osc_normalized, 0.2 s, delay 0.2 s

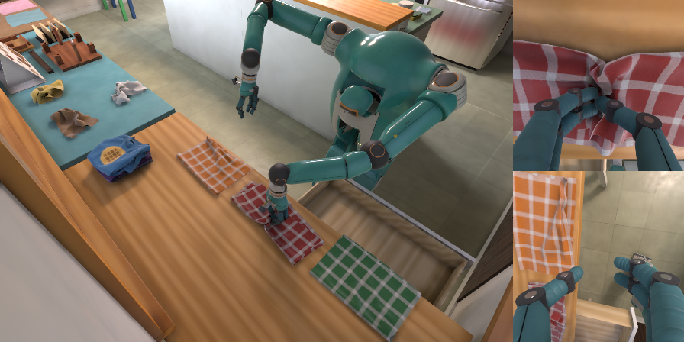R 410 -335 957, 15 2 -99, -95 -28 -15, 39, tips 0 -28 146, 12 28 147, -12 28 147. L 587 72 801, 4 0 -100, 6 -100 0, 0, tips 0 5 142, 12 -8 144, -12 -7 143. Base. Camera 1026 530 1761, -41 -53 -74, -79 62 0

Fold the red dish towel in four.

[0.000, 0.000, 0.000, 0.000, 0.000, 0.000, 0.38, 0.000, 0.000, 0.000, 0.000, 0.000, 0.000, 0.000, 0.000, 0.000, 0.000, -0.004, -0.009, 0.000, 0.000, 0.000, 1.00, 0.000, 0.027, 0.021, 0.000, -0.025, 0.014, 0.000, -0.025, 0.015, 0.000, 0.000, 0.000]
